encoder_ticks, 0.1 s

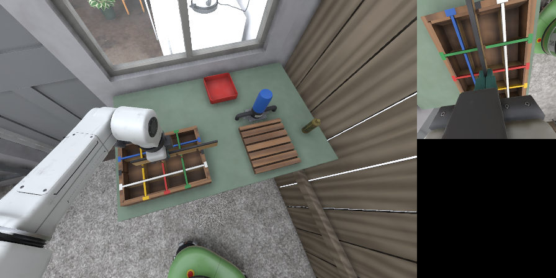R joints -106 78 109 83 -80 -70 68, 566 429 120, 1 0 -100, -75 -66 0, 5. Torso joints 568. Base. Head 27 67. Camera 494 221 644, 34 17 -92, 45 -89 0
842,2935,3283,2996,1139,1248,2819,5,568,0,0,2048,2351,2815

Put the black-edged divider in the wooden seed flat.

805,2940,3287,2947,1117,1259,2907,0,568,0,0,2048,2349,2814
